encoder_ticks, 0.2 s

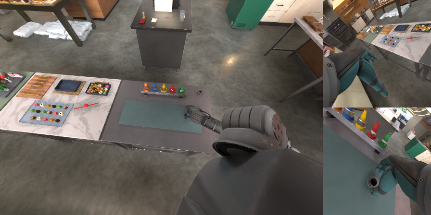R joints -54 12 19 128 -13 -60 69, 198 -465 41, 0 -1 -100, 46 -89 1, 57, tips 15 11 124, 24 83 125, 6 83 125, -10 40 66. L joints 50 50 -26 114 51 -98 35, 553 292 437, 0 0 -100, -100 0 0, 96, tips 15 12 123, 21 -106 124, 4 -106 125, -12 -107 122. Torso joints 497. Base. Head -60 62. Camera 192 -56 818, 24 -41 -88, -86 -50 0
1434,2189,2261,3510,1904,1363,2834,57,15,11,124,24,83,125,6,83,125,-10,40,66,2616,2615,1756,3342,2628,932,2444,96,15,12,123,21,-106,124,4,-106,125,-12,-107,122,497,0,0,2048,1368,2752

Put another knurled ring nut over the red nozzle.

1431,2201,2241,3482,1883,1385,2866,57,14,11,124,24,83,125,6,83,125,-10,40,65,2614,2616,1755,3343,2627,933,2444,96,15,12,123,21,-106,124,4,-106,125,-12,-107,122,498,0,0,2048,1369,2752
